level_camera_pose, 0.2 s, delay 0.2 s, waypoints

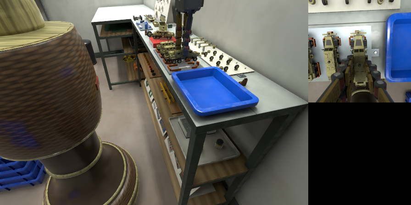R 99 192 546, 0 100 -1, 22 -1 -97, 22. Base. Camera 1052, -2 62 78, 100 4 0
R525548387500600499522499403022 B500500500

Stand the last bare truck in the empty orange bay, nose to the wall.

R525550387500600500522500403018 B501500500
